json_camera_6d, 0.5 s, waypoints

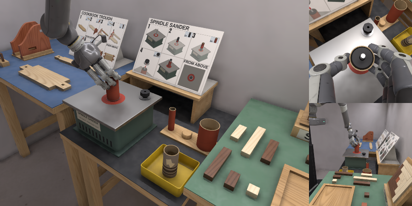R -184 -105 947, 56 60 58, 29 51 -81, 48, tips 0 -34 175, 30 26 177, 0 37 178, -30 30 177. Camera 1399, 3 -85 -53
{"arm": {"position": [-0.184, -0.105, 0.947], "rotation": [0.776, -0.620, -0.116, 0.288, 0.511, -0.810], "gripper": 0.048, "thumb": [0.000, -0.034, 0.175], "index": [0.030, 0.026, 0.177], "middle": [0.000, 0.037, 0.178], "ring": [-0.030, 0.030, 0.177]}}

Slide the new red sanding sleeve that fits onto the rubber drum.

{"arm": {"position": [-0.184, -0.105, 0.947], "rotation": [0.777, -0.619, -0.114, 0.287, 0.511, -0.810], "gripper": 0.070, "thumb": [0.000, -0.049, 0.175], "index": [0.030, 0.046, 0.177], "middle": [0.000, 0.051, 0.178], "ring": [-0.030, 0.046, 0.178]}}
